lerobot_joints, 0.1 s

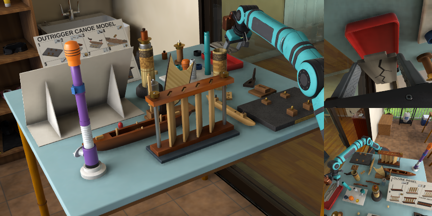R joints -4 33 52 6 59 -10, 1096 99 102, 56 13 -82, -23 97 0, 65. Camera -693 697 724, 89 -12 -44, -17 -98 -7
{"j1.pos": -4.3, "j2.pos": 33.4, "j3.pos": 52.4, "j4.pos": 6.1, "j5.pos": 59.2, "j6.pos": -10.4, "grip.pos": 59}

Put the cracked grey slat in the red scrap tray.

{"j1.pos": -4.3, "j2.pos": 33.6, "j3.pos": 52.6, "j4.pos": 6.1, "j5.pos": 58.8, "j6.pos": -10.5, "grip.pos": 50}
